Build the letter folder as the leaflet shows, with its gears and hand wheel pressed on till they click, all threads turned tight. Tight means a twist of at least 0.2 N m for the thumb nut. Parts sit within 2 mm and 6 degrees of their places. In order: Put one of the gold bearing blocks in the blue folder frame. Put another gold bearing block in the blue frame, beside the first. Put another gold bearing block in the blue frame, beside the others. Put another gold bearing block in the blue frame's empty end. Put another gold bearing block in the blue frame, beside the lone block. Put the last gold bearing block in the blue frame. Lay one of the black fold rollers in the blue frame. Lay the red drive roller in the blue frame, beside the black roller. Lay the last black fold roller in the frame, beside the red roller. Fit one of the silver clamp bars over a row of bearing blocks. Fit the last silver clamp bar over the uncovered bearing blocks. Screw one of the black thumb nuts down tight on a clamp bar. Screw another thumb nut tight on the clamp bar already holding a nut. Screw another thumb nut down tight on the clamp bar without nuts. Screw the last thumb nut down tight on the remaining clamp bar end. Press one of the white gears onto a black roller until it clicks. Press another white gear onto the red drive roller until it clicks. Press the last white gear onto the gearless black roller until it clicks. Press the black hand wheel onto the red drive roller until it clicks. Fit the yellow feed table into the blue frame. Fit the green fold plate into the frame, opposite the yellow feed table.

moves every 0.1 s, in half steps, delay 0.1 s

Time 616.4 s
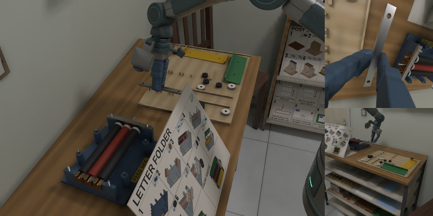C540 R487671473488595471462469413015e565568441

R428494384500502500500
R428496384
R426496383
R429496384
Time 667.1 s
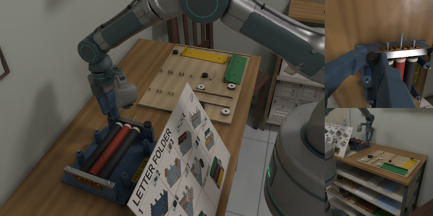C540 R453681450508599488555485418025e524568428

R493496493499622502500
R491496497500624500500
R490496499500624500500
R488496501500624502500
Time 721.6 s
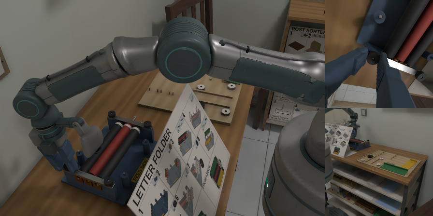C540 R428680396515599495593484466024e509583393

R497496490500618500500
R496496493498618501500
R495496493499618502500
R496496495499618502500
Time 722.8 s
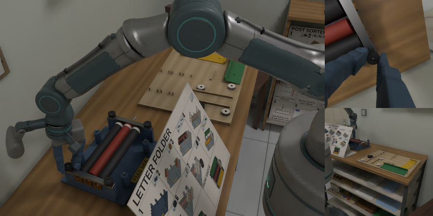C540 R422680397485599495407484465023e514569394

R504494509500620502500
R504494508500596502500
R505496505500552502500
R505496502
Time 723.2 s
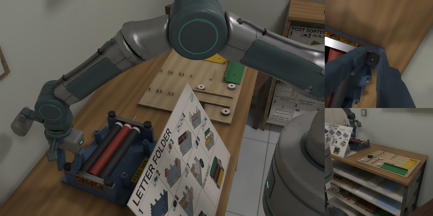C540 R422680399485599505407485534025e514568391

R504496500500504500500
hold
hold
R504496500500502500510
R504496500500502500509
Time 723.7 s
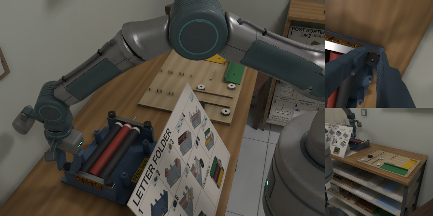C540 R422680399485599506408484536025e514568391

hold
hold
R505494502
R503488503
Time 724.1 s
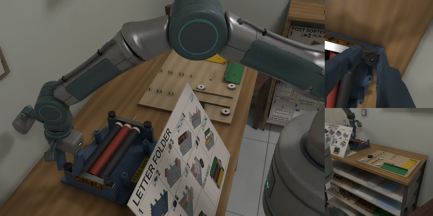C540 R422680399485599506408484537034e514568391

R502478504
R501466502
R501460502
R503472501
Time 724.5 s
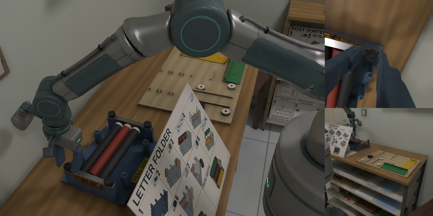C540 R422676399485599506408484537034e515567391

R503488501
hold
hold
R503496501
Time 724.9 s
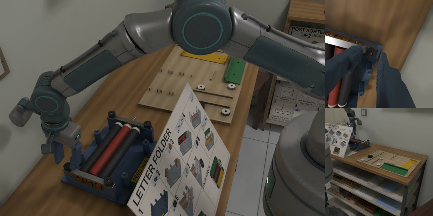C540 R422674399486599506408484537034e516565391

R506482504
R512460508502500499500
R534448527503502497500
R567456551504502494500
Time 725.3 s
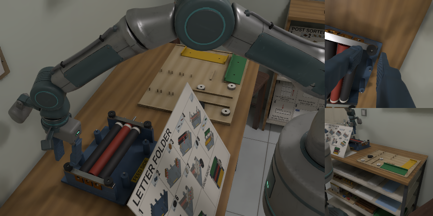C540 R424668401486599507408485537034e518561391

R593476575504502494500
R606494584502502495500
R610506589502502495500
R613510589502502495500
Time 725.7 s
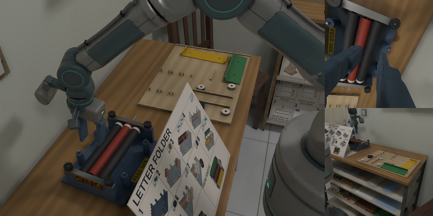C540 R443666417489599509409487538034e528548399

R613510589504502494500
R613510589504502494500
R611510588505502496500
R611510588505502496500
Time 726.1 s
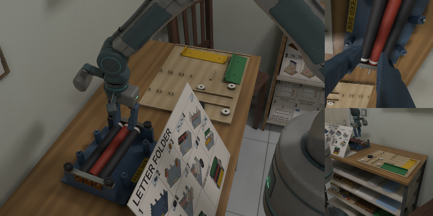C540 R463668433492599511409488539034e536542405

R611510587504502494500
R609510588504502494500
R610510588504502494500
R610510588504502494500
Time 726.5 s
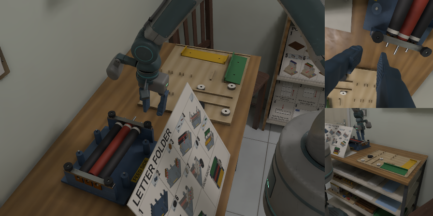C540 R487671453495599514409490540034e547536416

R610510588504502494500
R610510588505502496500
R610508588505502496500
R610510587505502496500
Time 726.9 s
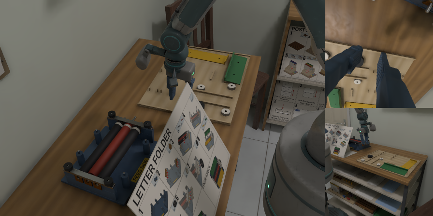C540 R507674469498599515409491541034e553534423

R608510588506502493500
R608510588
R608510588506502495500
R608510588506502495500
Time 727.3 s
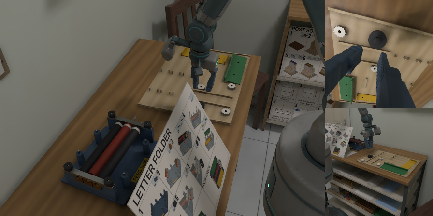C540 R531676489501598518409493541034e565534436

R608512586505502493500
R604512587
R594520579505502496500
R576534561506502495500
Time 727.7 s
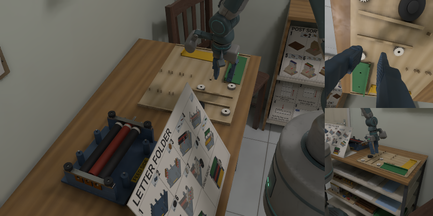C540 R552680506504598520410495542034e574537446

R550544540506502495500
R527548523505502496500
R510536511
hold
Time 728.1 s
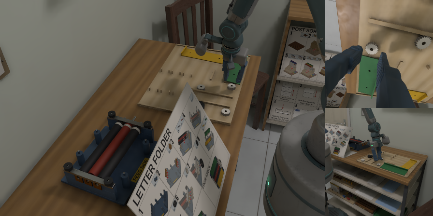C540 R559688512507597522410496543034e575543453

R500500500
R501496497502500499500
hold
hold
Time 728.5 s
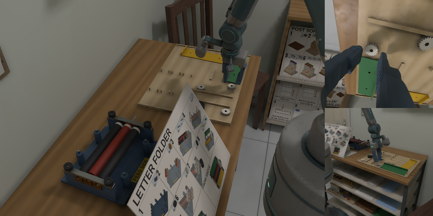C540 R560690512507597523410497543034e575544454

hold
hold
R500498496
hold
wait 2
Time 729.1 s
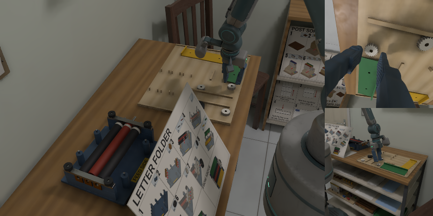C540 R559690512507597523410497543034e574544454

R503498501
R506502504
R505516502
R504530498
R501538497
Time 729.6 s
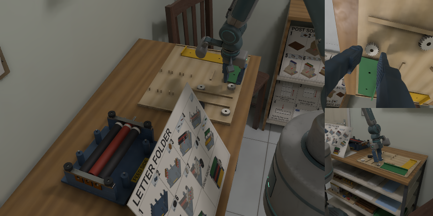C540 R560691513507597523410497543034e575545455

R499532498
R501518497
R501504497
hold
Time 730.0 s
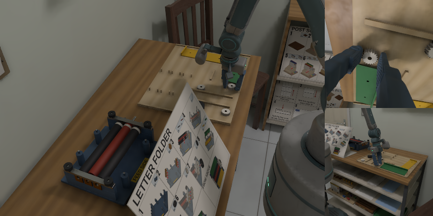C540 R560698513508597523410497543034e573550459

hold
R501498497500502500482
hold
hold
hold
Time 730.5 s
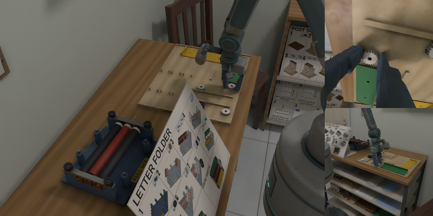C540 R560698513508597523410497544028e573550459

hold
hold
R501486497
R501466497
R494448492497496504500
